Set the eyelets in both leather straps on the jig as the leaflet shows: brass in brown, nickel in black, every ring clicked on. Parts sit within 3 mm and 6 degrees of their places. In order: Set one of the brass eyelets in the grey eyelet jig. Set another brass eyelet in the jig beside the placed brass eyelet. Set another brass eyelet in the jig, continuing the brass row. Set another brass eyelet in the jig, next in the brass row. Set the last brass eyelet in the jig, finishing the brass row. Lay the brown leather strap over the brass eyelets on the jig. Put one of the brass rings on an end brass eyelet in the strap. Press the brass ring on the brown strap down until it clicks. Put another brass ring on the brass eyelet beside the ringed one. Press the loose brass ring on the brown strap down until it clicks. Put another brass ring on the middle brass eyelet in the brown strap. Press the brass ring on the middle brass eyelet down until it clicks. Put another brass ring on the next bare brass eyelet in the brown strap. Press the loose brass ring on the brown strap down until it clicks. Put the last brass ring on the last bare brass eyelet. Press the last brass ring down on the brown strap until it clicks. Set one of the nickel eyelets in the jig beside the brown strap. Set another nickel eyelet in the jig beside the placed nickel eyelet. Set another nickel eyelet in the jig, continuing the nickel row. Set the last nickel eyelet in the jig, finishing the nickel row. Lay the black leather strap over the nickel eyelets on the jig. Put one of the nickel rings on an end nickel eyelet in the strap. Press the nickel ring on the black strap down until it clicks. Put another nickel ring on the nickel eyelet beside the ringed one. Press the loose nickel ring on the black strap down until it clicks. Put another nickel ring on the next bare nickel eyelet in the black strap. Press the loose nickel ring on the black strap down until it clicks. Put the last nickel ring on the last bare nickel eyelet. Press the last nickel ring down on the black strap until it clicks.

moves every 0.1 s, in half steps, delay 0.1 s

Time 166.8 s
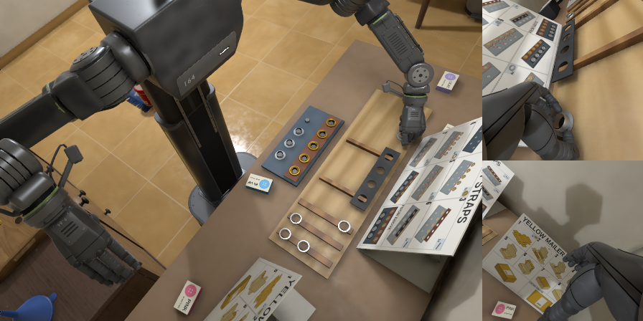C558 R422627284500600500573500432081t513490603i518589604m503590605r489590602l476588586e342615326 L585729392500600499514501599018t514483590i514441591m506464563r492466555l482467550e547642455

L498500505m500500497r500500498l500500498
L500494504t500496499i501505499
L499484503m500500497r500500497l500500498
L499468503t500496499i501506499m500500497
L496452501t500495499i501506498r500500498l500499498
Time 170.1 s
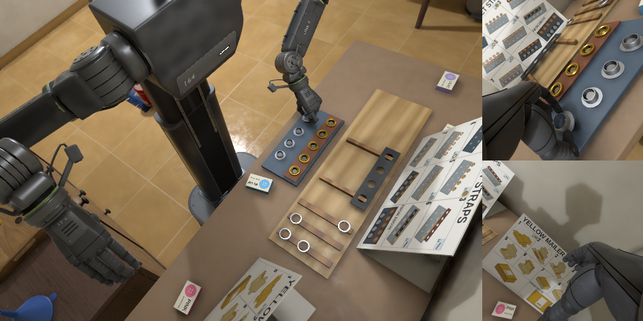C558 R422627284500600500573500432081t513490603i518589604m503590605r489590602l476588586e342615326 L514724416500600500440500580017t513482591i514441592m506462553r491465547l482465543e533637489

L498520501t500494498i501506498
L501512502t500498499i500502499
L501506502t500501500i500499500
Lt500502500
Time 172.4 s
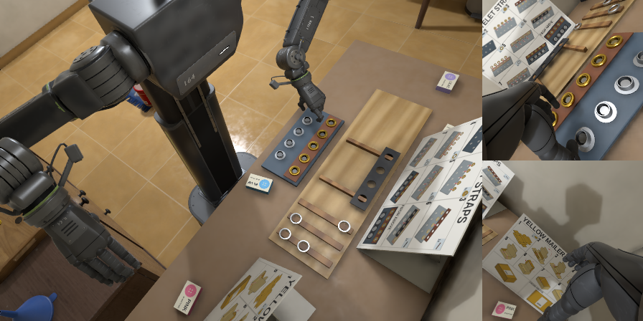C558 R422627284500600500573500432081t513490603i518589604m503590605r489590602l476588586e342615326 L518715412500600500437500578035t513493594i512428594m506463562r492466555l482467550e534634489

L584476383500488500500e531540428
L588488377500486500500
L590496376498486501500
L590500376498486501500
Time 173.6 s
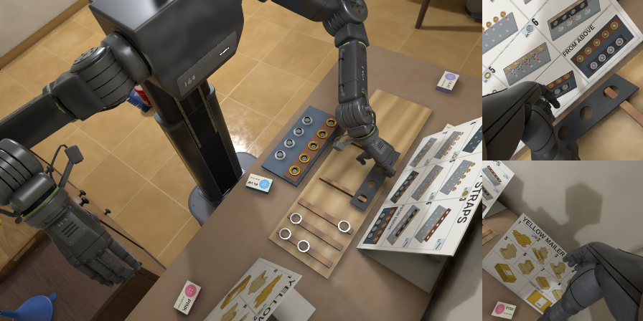C558 R422627284500600500573500432081t513490603i518589604m503590605r489590602l476588586e342615326 L555716357499600501422499563035t513494593i513428594m506463562r492466555l482467550e542652446

L505516496499498498500
L501506502
hold
hold
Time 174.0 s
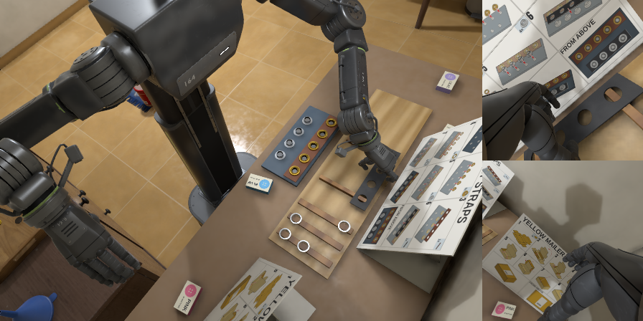C558 R422627284500600500573500432081t513490603i518589604m503590605r489590602l476588586e342615326 L557719356500600500422500562035t513494593i513428594m506463562r492466555l482467550e541653444

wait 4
L501500504
hold
hold
hold
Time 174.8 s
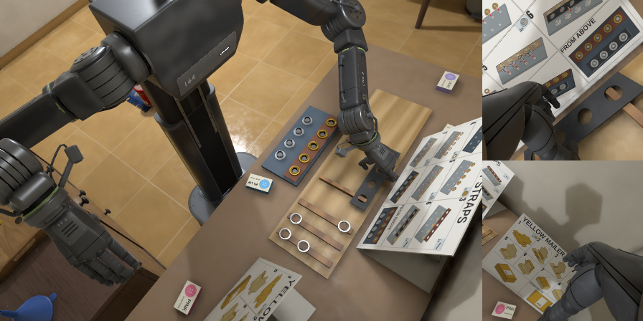C558 R422627284500600500573500432081t513490603i518589604m503590605r489590602l476588586e342615326 L557719356500600500421500562035t513494593i513428594m506463562r492466555l482467550e541653444

L499514503
L499530503
L498536501
L499532503t500497498i500502497
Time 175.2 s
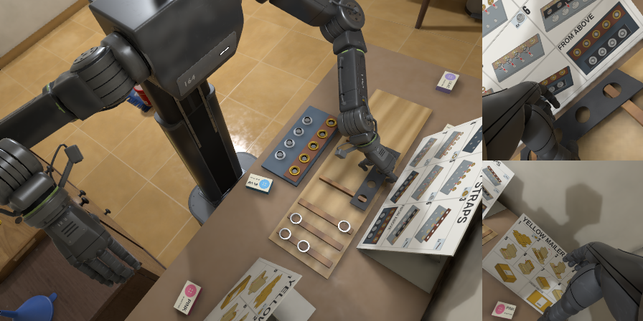C558 R422627284500600500573500432081t513490603i518589604m503590605r489590602l476588586e342615326 L557722356500600500421500562035t513494593i513428594m506463562r492466555l482467550e540654444

L498518501t500493497i500504497
L499510503i500504498
Li500504499
Lt501495500i501505500
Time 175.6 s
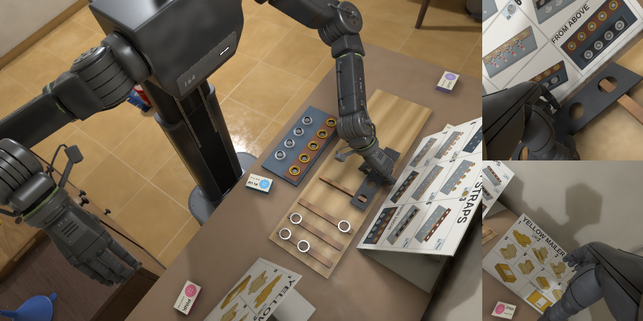C558 R422627284500600500573500432081t513490603i518589604m503590605r489590602l476588586e342615326 L557726356500600500421500562027t513488590i513432592m506463562r492466555l482467550e539656443

Lt500499500i500501499
Lt500497500i500503499m500501499r500500499l500500499
Lt500496500i500504499m500500497r500500498l500500498
hold
Lt501496499m500500497r500500498l501500498
L501500502m500500497r500500498l501500498
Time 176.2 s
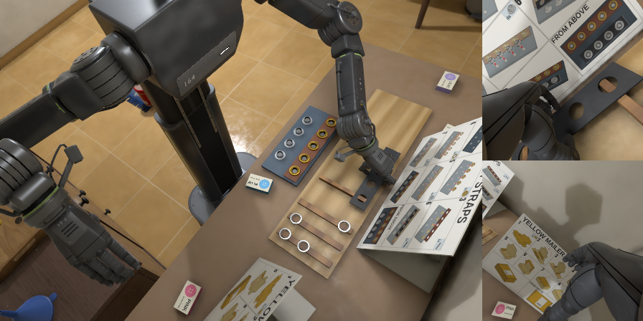C558 R422627284500600500573500432081t513490603i518589604m503590605r489590602l476588586e342615326 L557726356500600500421500562025t513487591i513433591m506463559r492466553l482467548e539656443

Lr500500498
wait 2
L501498502
L499492503
L499482503e510488503
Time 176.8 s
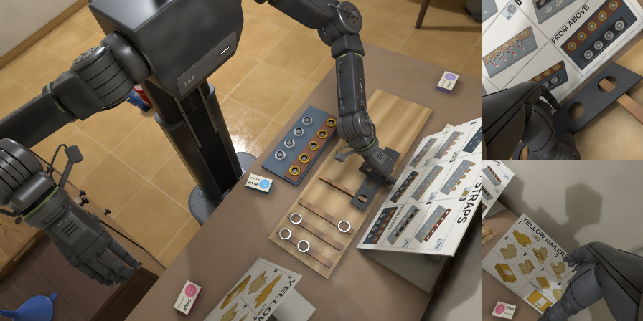C558 R422627284500600500573500432081t513490603i518589604m503590605r489590602l476588586e342615326 L557726356500600500422500562025t513486590i513433591m506463557r492466551l482467546e539656443

L499466503t500496499i501506499m500500499r500499499l500499499
L497452503
L484438515t500494499i501507498m500500498r500499498l500500498
L465432531
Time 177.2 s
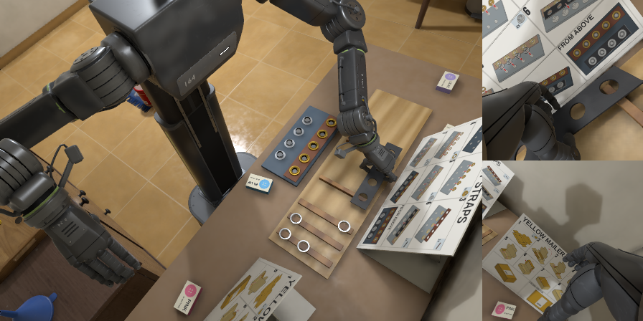C558 R422627284500600500573500432081t513490603i518589604m503590605r489590602l476588586e342615326 L556720356500600500421500562025t514486590i513433591m506463556r492465550l482466546e540654443

L431442556
L403460577m500499498r500499498l500499499e496490568
L383478592e487496573
L375490599e480502572
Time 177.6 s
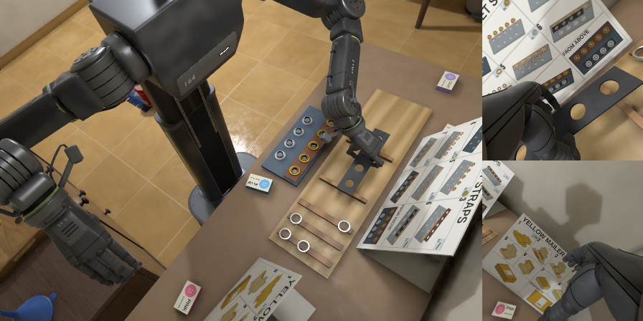C558 R422627284500600500573500432081t513490603i518589604m503590605r489590602l476588586e342615326 L545711365501600500421500562025t513486591i513433591m506462554r492465548l482466544e541651452

L369498601e475508569
L373502600e470510563
L389504585499500503500e458522559
L410502566e420548571
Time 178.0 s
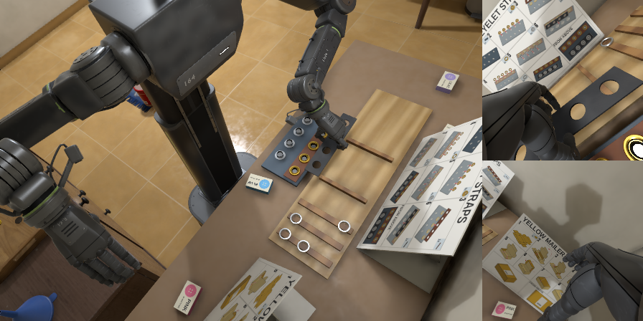C558 R422627284500600500573500432081t513490603i518589604m503590605r489590602l476588586e342615326 L525711381501600500422501562025t513486591i513433591m506462553r492464548l482465544e538652463

L429504555e391560578
L439504553e387552575
L435508559502498499500e402532567
L425510563e415516562
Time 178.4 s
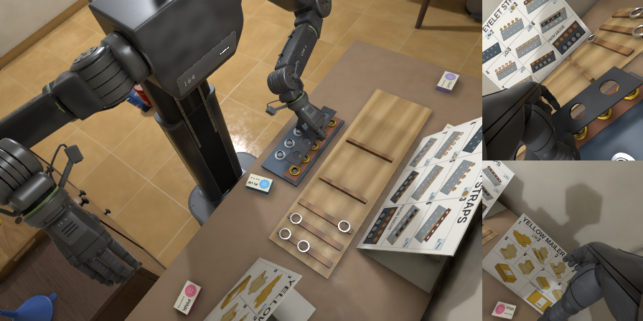C558 R422627284500600500573500432081t513490603i518589604m503590605r489590602l476588586e342615326 L512711391499600499422500562025t513486591i513433591m506462553r492464548l482465544e524660475

L431518556e424508553
L445524542e433506543
L468522527e453504529
hold
